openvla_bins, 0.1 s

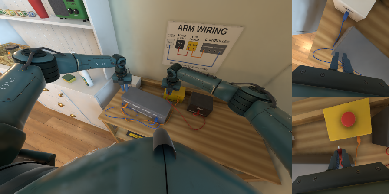R 159 -30 677, 6 50 86, 95 23 -20, 11. L -144 -52 670, 0 67 74, 100 6 -5, 13. Base. Camera 611, 0 -66 -75

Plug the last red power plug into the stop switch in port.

127 133 135 128 129 129 0 128 128 128 128 128 128 30 128 128 128
